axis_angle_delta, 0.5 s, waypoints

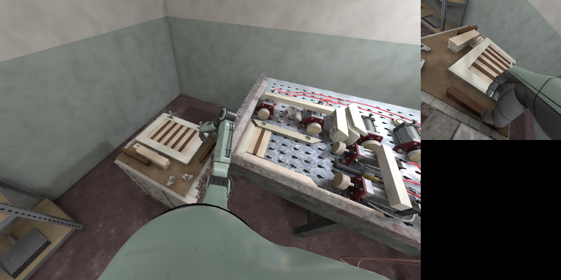R 663 -159 828, -4 -7 -100, 71 70 -8, 38, tips 19 28 148, 31 85 150, 8 85 150, -13 49 80. Base. Head -15 50. Camera 105 -20 1520, 62 -17 -77, -26 -97 0

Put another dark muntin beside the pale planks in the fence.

position: 0.0 0.0 -6.4; rotation: 0.06 1.00 0.04 2.3; gripper: 3.4; thumb: 0.0 0.3 0.0; index: 0.0 -0.3 0.0; middle: 0.0 -0.4 0.0; ring: 0.0 0.0 -0.1
base: 0.0 0.0 0.0
